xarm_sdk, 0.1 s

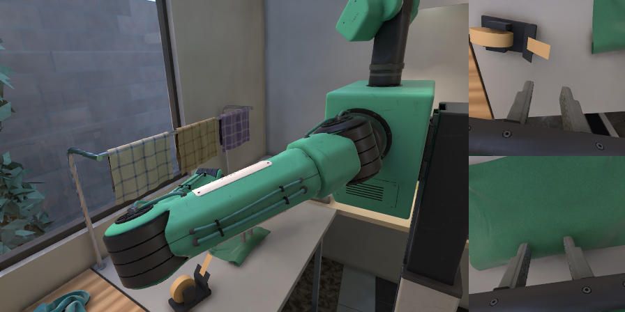R 473 35 51, -1 -1 -100, 1 -100 1, 43. L 433 271 202, 0 -1 -100, -23 -97 1, 35. Base. Camera -40 773 730, 56 -75 -34, -81 -58 -5
right.set_servo_cartesian([473.4, 35.4, 51.5, 179.6, 0.6, 0.8])
right.set_gripper_position(333)
left.set_servo_cartesian([433.0, 270.7, 202.1, 179.6, 0.1, -13.4])
left.set_gripper_position(267)
base.move(0.0, 0.0, 0.0)

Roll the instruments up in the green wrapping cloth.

right.set_servo_cartesian([473.4, 36.0, 50.1, 179.6, 0.6, 0.9])
left.set_servo_cartesian([433.4, 270.6, 202.1, 179.6, 0.1, -13.3])
